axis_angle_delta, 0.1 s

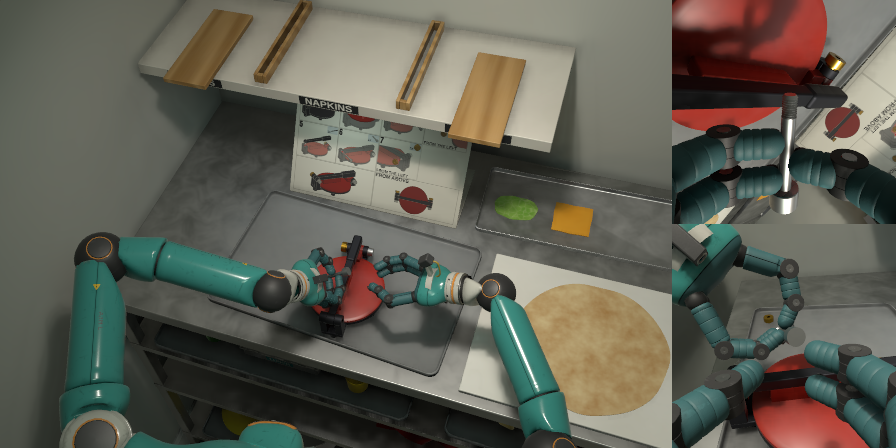R 547 -49 169, 3 96 -27, 100 -3 0, 24, tips 0 -21 146, 12 20 146, -12 20 147. L 552 49 130, 70 -20 -68, 68 49 55, 2, tips 0 11 130, 12 -8 130, -12 -8 131. Base. Camera -219 -333 1374, 56 27 -78, 34 -94 -7

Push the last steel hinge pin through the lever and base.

right position: 0.0 0.0 0.0; gripper: 2.4; thumb: 0.0 0.1 -0.1; index: 0.0 0.0 0.0; middle: 0.0 0.0 -0.1
left position: 0.2 -0.8 0.3; rotation: 0.77 -0.11 -0.63 12.0; gripper: 0.0; thumb: 0.0 -0.3 -0.2; index: 0.0 0.2 -0.1; middle: 0.0 0.2 -0.2
